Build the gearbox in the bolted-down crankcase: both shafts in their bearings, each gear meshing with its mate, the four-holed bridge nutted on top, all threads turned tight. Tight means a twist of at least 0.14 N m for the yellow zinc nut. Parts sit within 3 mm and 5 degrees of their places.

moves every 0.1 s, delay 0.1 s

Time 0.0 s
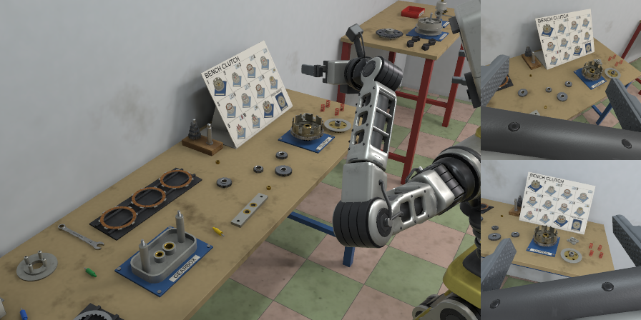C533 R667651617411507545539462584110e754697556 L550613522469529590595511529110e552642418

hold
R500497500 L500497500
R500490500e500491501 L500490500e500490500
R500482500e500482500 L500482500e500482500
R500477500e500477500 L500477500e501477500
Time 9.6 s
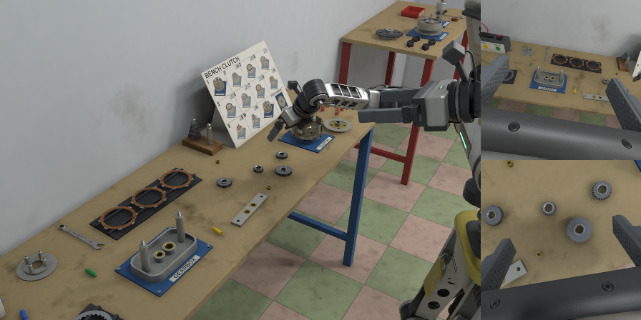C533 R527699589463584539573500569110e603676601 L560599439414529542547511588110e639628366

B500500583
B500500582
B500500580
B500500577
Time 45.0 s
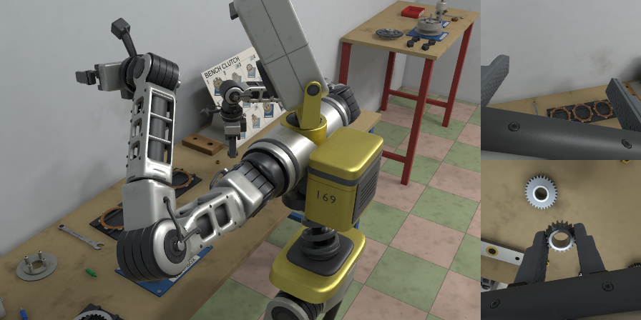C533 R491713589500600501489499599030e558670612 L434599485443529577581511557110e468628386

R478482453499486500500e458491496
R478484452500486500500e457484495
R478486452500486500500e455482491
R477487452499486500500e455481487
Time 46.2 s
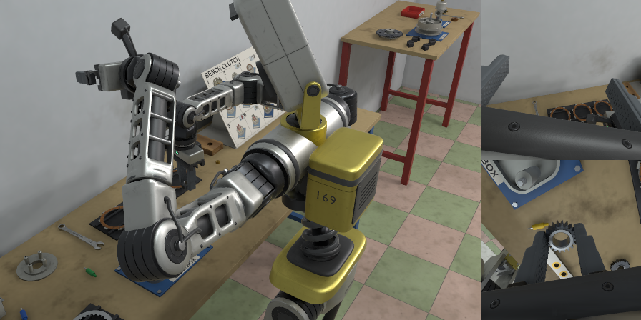C533 R461702524501600501431500572030e502655583 L434599485443529577581511557110e468628386

R478507453499487500500
R480508458500488500500
R485507467500490501500
R490505479500493501500
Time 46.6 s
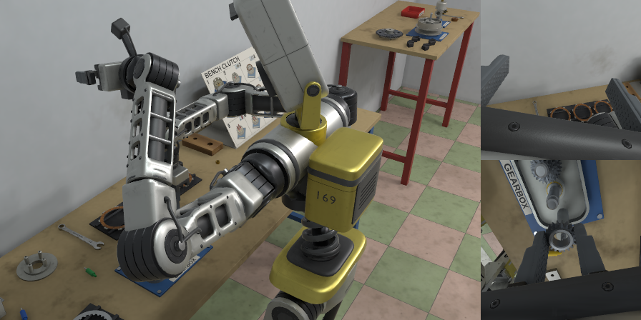C533 R453705508501600500420500560030e494655568 L433600485443529576581511557110e468628386

R495503490
R498501497
hold
hold
R500507501
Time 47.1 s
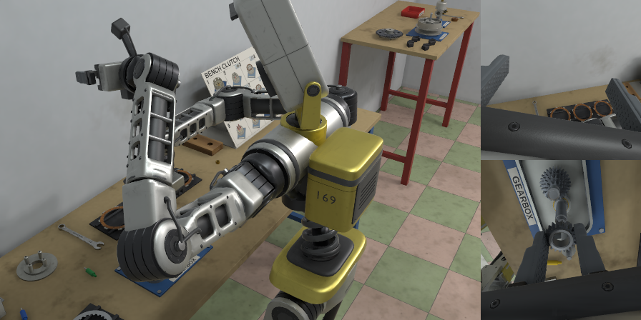C533 R451706504500600500418500557030e492655562 L434600485443529577581511557110e468628386

R500513501
R500515501
R500514500
R500516500
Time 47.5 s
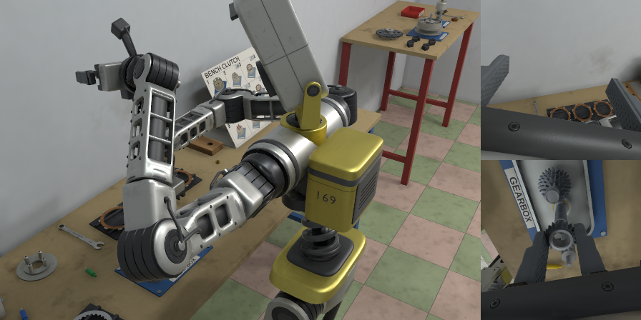C533 R451711504500600500418500557030e493658562 L434599485443529577581511557110e468628386

R500520500
R500524500
R500526500
R500526500
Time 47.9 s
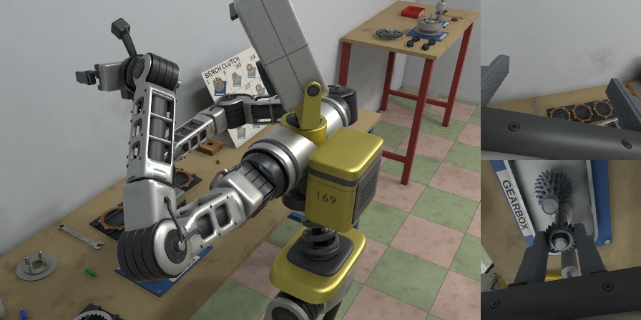C533 R451720504500600500418500557030e493663562 L434599485443529577581511557110e468628386

R500524500
R500519500
R500513500
R500507500
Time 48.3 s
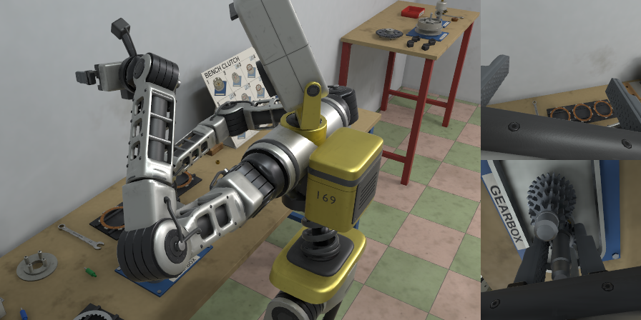C533 R451730504500600500418500557030e494667561 L434600485443529577581511557110e468628386

hold
hold
R501502500500500500510
R501502500500500500508
